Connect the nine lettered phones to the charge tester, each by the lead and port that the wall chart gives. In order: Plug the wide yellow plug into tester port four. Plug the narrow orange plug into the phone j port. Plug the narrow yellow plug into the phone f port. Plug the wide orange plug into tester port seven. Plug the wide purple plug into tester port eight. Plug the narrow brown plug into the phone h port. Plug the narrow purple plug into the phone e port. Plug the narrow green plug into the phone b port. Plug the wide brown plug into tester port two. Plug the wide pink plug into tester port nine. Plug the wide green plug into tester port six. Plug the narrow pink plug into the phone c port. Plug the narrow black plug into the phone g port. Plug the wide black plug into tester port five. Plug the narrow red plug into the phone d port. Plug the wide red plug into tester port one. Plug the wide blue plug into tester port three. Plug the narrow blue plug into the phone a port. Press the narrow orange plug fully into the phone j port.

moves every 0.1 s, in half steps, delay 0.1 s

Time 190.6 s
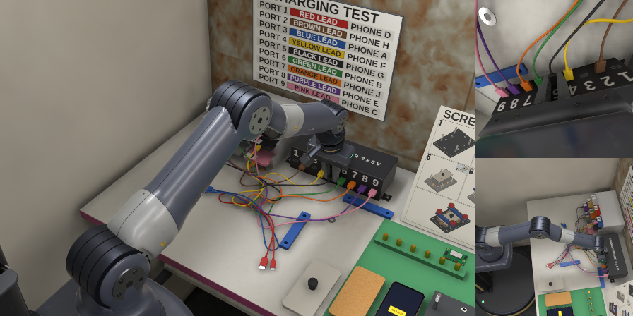C537 R559733538513597520417500555015e500634472

R498498498
hold
hold
R498498500500500500510
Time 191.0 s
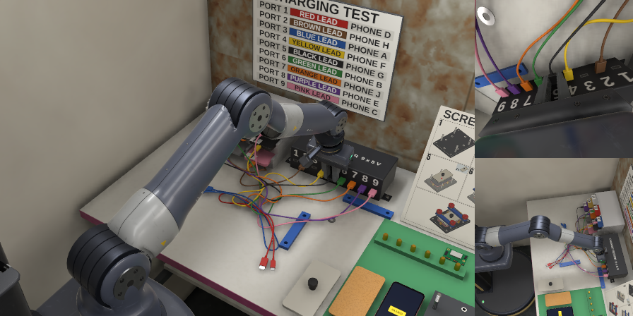C537 R559733538514597521417500555015e500633472

R498498500500500500504
R498494498
R497478494
R492462485500504500500
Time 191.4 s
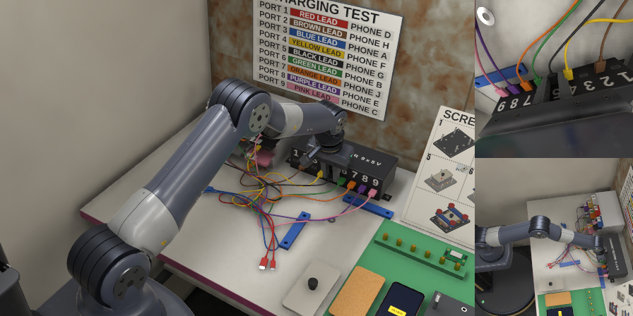C537 R559732538514597521417500555019e499632472

R482452467500526500500
R472452452500546500500
R467468443500556498500
R466486439500562498500
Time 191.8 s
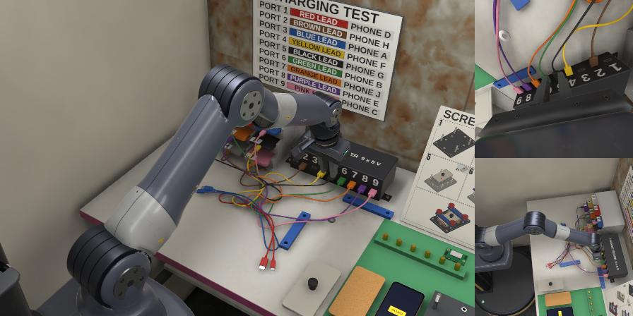C537 R555723530519597518432500574019e493619466

R469496442500562500500
R471500444500562500500
R469502445500562500500
R469504447500562500500
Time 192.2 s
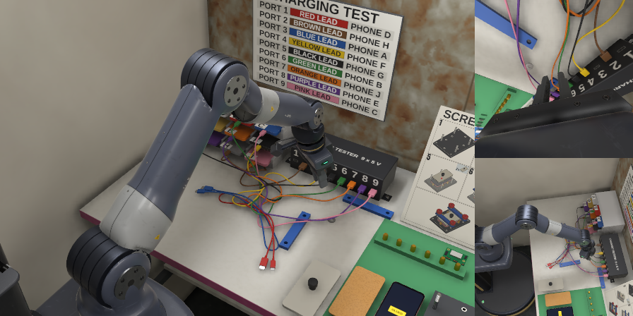C537 R548722517525597507474500596019e487612463

R472504450500562500500
R473504448500562500500
R470504450500562500500
R470506450500562500500
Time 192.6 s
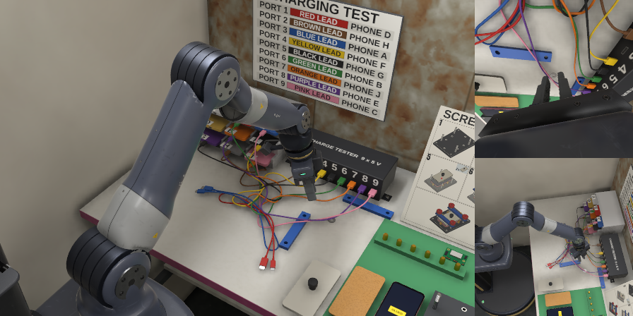C537 R541723506526597495520500598019e485609461

R470506452500562500500
R468506451500562500500
R468506449500562500500
R469506447500562500500
